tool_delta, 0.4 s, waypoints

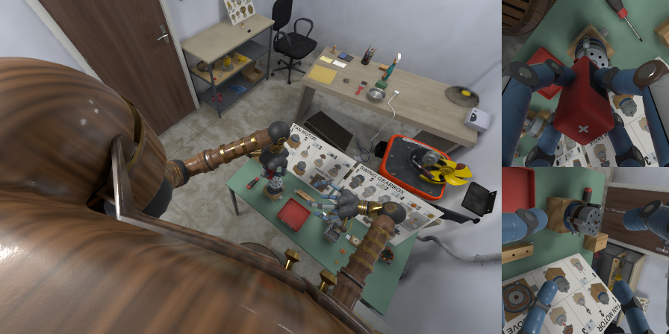R 314 841 289, -69 62 39, -3 -56 83, 116, tips 0 -68 179, 67 0 179, 0 67 179, -67 0 179. L 99 800 426, 0 100 0, -75 0 66, 35, tips 0 27 179, 29 0 179, 0 -27 179, -26 0 178. Base. Camera 1137, 0 88 48, 100 0 0

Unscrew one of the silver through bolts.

R500500500500500500501t500500500i500500500m500500500r500500500 L500501501500500500486t501469481i456502470m501544468r540502471 B500500500
